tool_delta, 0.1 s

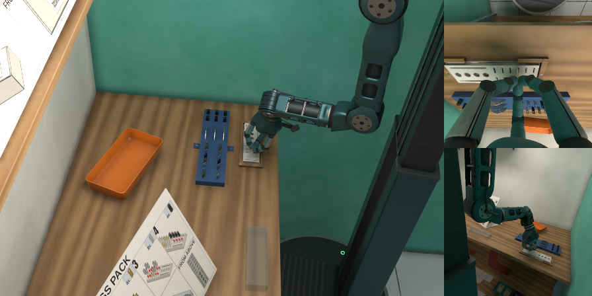R 183 1249 1285, -26 97 2, -53 -13 -84, 0, tips 0 -8 152, 7 4 153, -5 3 151. Base. Camera 1292, 4 70 71, 100 -6 0

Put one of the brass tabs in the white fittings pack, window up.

R501500503500500500501t500505498i495495497m502499499 B500500500
